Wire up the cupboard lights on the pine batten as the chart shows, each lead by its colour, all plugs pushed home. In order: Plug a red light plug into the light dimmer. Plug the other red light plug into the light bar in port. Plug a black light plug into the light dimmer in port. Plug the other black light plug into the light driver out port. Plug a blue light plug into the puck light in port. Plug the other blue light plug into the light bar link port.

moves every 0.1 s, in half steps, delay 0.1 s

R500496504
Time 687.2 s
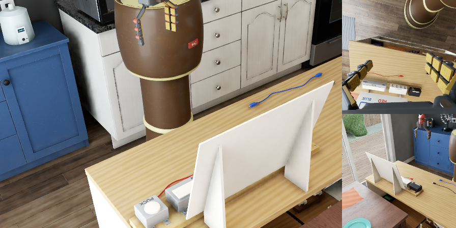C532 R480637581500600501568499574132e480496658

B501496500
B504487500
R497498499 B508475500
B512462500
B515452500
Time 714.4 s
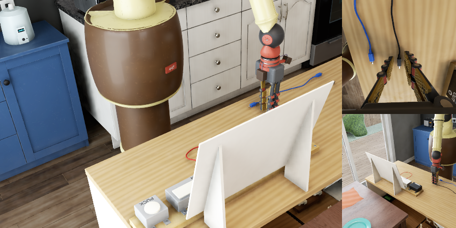C532 R572713580499600500555500416029e533548604

R496508502
hold
hold
R499496498500500500471
hold
hold
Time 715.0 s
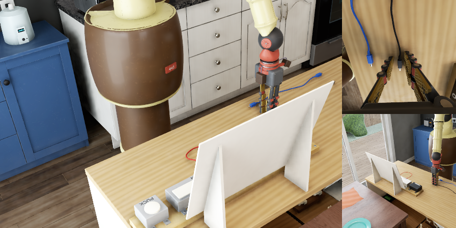C532 R572714580499600500555500416029e534549603

hold
hold
hold
hold
hold
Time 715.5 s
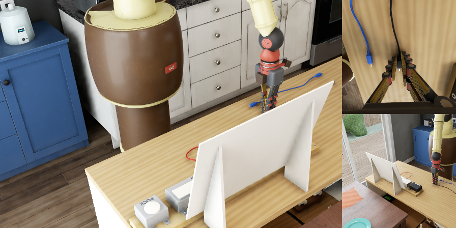C532 R572714580499600500555500416012e534549603

hold
hold
hold
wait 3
R495498498
hold
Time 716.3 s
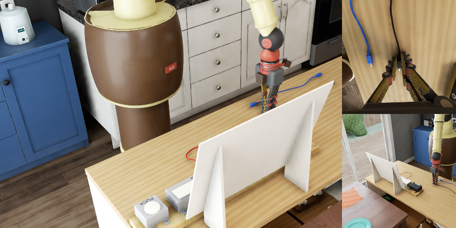C532 R572714580499600500555500416011e534549603

R495498498
hold
hold
R496494497
R489476487500494500500
R482458473499484498500
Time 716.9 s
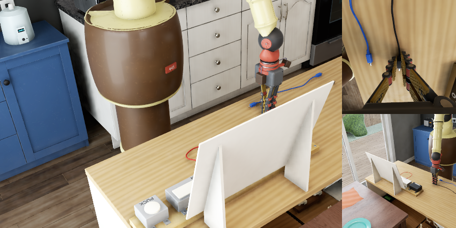C532 R571713579499600500556500417011e533548603

R468456453500464500500
R457468439500446500500
R457480434501436502500
R461490439501432502500
R464496444498430501500
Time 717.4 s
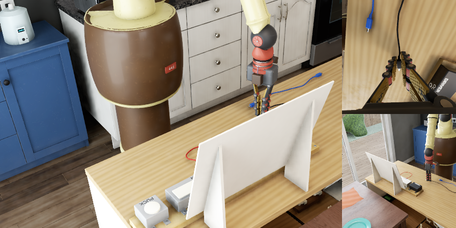C532 R561706562500600501591501459011e524543595

R466498448498432501500
R466496448498432501500
R465496446500432500500
R463496442500432500500
R464498440498432501500
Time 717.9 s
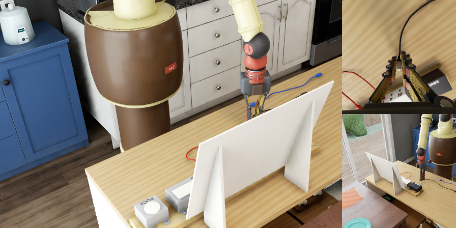C532 R553706549500600501599500514011e517544586

R467498434498436501500
R473500431498444501500
R487502437498462501500
R499502452498480501500
R504500476
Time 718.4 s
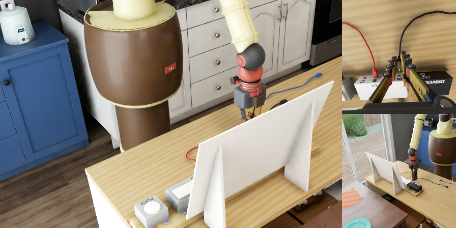C532 R549707532500600500585500553011e513549578

hold
R499496503499500498500
hold
hold
hold
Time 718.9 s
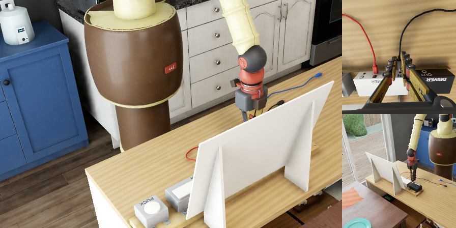C532 R549707532500600500584500554011e513549577

hold
R501498502
hold
hold
hold
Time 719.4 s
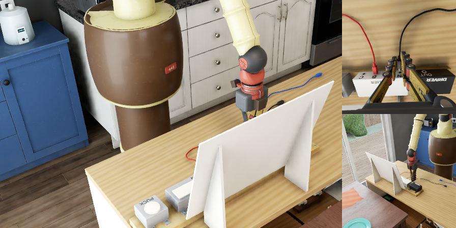C532 R549708532500600500584500554011e513550577

R500496500
R503496496
R506496495
R507496492
R506496490
R505496491
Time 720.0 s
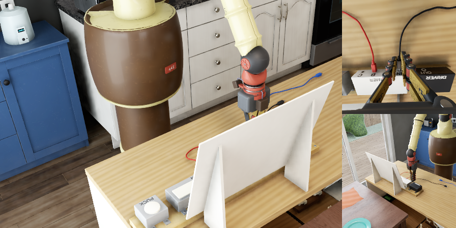C532 R551708530500600500584500554011e514551577

R505496488
R506496486
R509496482
R511496481497500499500
R512494479
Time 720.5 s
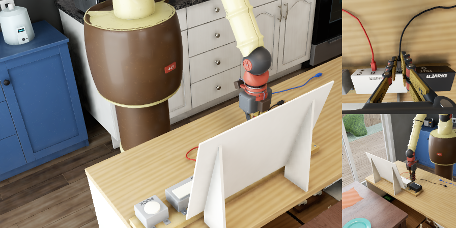C532 R552708529499600501584500554011e514553576

R512494479
R498498501500500500500
R498496501496500497500
hold
hold
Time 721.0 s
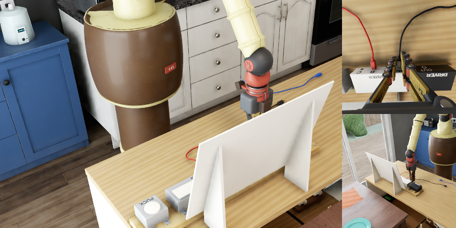C532 R552708528499600501584500554011e514552576

hold
hold
R498494501497500499500
R497494504
hold
hold
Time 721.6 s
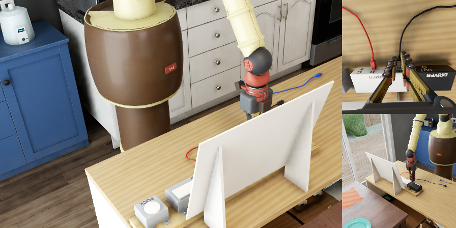C532 R552708528499600500584501554011e514552577

R497496504
hold
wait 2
R497496504500500500518
hold
hold
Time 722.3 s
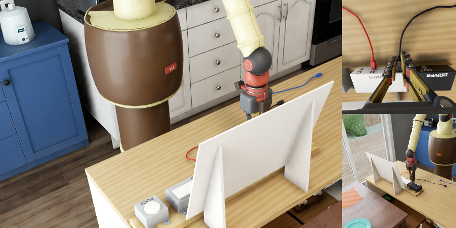C532 R552708528499600500584500555012e514552577

hold
hold
R500498500
R498488505
R495462518
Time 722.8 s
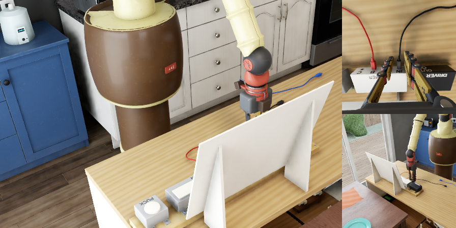C532 R552706529499600500584500555029e514551577

R503444543499490498500
R525448579499466498500
R545466605500444500500
R554482605501432502500
R554494596503428501500
